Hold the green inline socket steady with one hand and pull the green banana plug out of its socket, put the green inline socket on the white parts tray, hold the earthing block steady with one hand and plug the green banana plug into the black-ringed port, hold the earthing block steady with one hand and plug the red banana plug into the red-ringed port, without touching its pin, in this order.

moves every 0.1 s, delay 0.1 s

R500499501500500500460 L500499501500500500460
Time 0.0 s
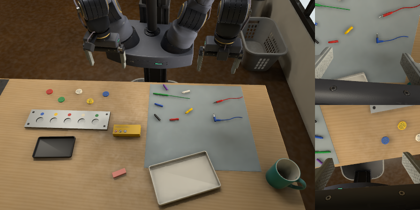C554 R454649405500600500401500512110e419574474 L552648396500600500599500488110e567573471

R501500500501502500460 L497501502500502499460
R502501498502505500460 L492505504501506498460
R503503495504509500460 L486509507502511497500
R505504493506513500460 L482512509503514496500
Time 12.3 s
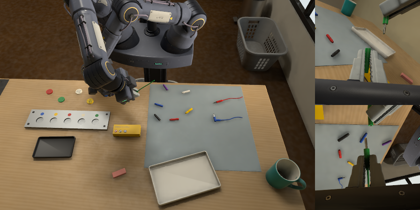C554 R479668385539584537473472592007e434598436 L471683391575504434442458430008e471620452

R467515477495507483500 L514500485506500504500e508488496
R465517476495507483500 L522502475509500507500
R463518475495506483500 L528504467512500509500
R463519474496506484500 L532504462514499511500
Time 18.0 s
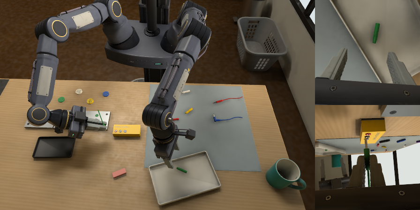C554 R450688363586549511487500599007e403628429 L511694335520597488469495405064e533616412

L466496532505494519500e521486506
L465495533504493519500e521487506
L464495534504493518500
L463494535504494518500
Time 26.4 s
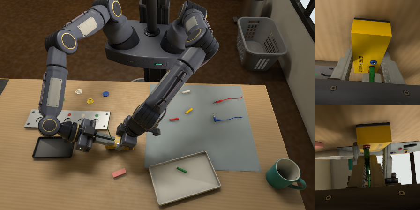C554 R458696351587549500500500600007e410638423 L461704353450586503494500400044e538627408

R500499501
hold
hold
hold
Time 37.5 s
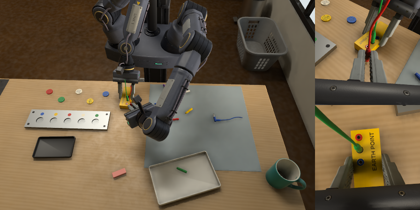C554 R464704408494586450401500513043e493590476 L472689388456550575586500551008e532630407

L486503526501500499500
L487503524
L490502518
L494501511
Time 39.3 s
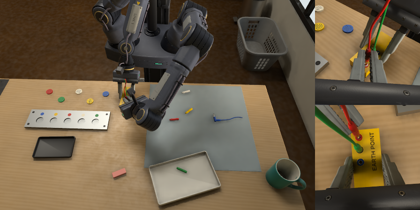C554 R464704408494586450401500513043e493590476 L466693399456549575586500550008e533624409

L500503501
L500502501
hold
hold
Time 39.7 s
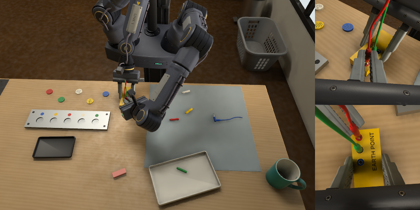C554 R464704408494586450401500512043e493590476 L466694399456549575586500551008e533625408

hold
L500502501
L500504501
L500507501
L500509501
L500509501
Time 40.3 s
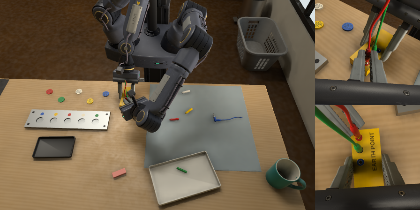C554 R464704408494586450401500512043e493590476 L466695399456549575586500550008e532626408

L500509501
L500511501
L500512501
hold
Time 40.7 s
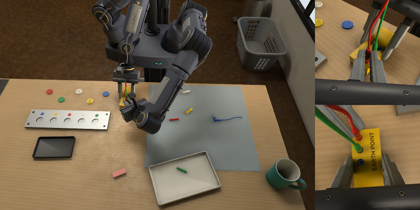C554 R464704408494587450401500512043e493590476 L466697399455548576586500550008e532628408

hold
L501506501
L501504501
L501501501
L501499501e503497501
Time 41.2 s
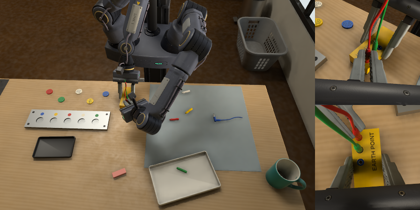C554 R464704408494587450401500512043e493590476 L466697399455547576586501550008e532628407

Le503499500
hold
hold
R499501501500500500521 L500499501500500499510
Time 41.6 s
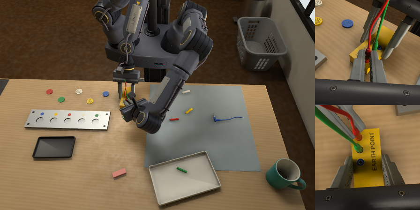C554 R464704408494586450401500512043e493590476 L466697399456549575586500551008e533628408

hold
hold
R499501500500501500500 L500499501499500500500
hold
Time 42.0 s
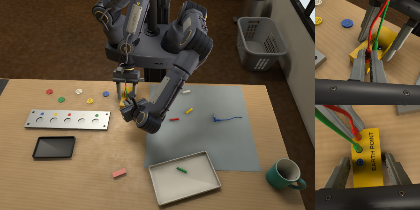C554 R464705408494587450401500512063e493590476 L466697399456549575586499551012e533627408

hold
R500498502 L500499500
R500494504 L502497497
R501488507 L505494493
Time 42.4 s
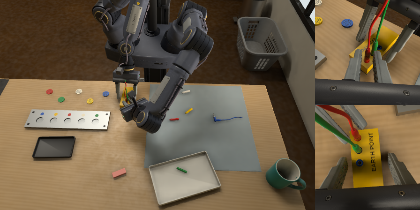C554 R464705408494587450401500513064e493590476 L466697399456549575586500551018e533627408

R501481513 L508489487
R502475518 L510484484
R502470524 L511477481
R503467526 L511473482500500500528
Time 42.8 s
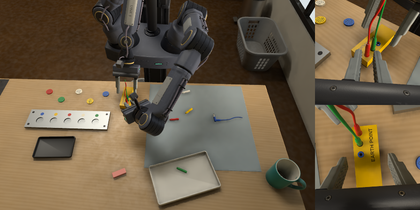C554 R465698413494587450401500513064e482580481 L469693394456549575586500551018e534627408

R503464526 L510470484
R502464524 L507469488
R501470519 L504473494
R501477514 L502478498
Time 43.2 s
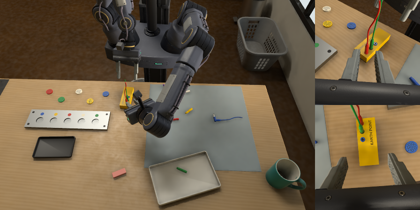C554 R466684423494586450401500512064e450568491 L473681387456550575586500551030e534626408

R501487508 L501487500
R501495503
R500499501
L501500501
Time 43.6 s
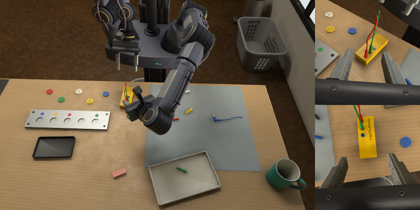C554 R466677426494587450401500513064e439567496 L473675386456550575586500551046e534624409

hold
hold
R501500500
R502500500
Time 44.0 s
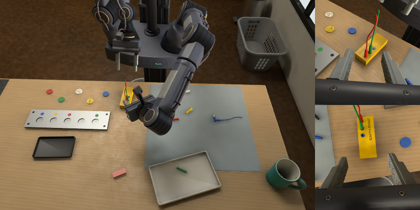C554 R466677426494587450401500513064e439567496 L474675386456549575586500551046e534624409

hold
hold
hold
hold
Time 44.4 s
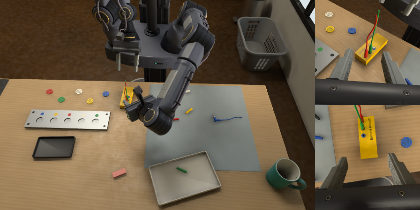C554 R467677426494587450401500513064e440567495 L474676386456549575586500551046e534624409

hold
hold
hold
hold
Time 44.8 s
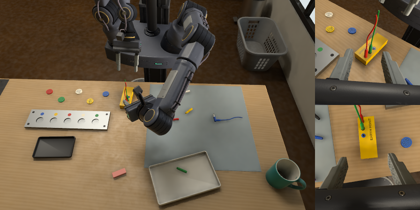C554 R467677426494587450401500513064e440567495 L474676386456549575586500551046e534624409

hold
hold
hold
hold
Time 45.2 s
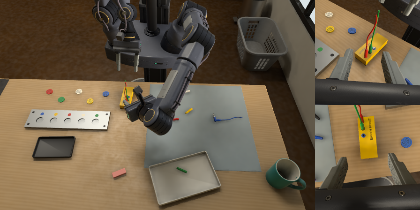C554 R467677426494587450401500513064e440567495 L474676386456549575586500551046e534624409

done
